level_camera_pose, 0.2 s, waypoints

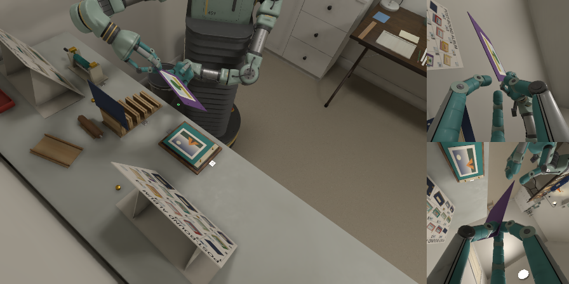R -111 607 694, 81 56 -14, 57 -72 40, 0, tips 0 -8 146, 6 4 145, -4 4 145. L -48 708 772, -14 -56 -82, 58 -72 39, 25, tips 0 20 147, 18 -11 147, -17 -10 147. Base. Camera 968, 10 82 56, 99 -12 0
R472652423581556486557428540000t500500500i500500500m500500500 L488677443486444418558428539025t500500500i500500500m500500500 B500500500

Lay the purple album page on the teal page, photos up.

R472652423581556485557428540031t500525482i472483475m528482473 L486674439488445417558428539015t500494500i495503500m505503500
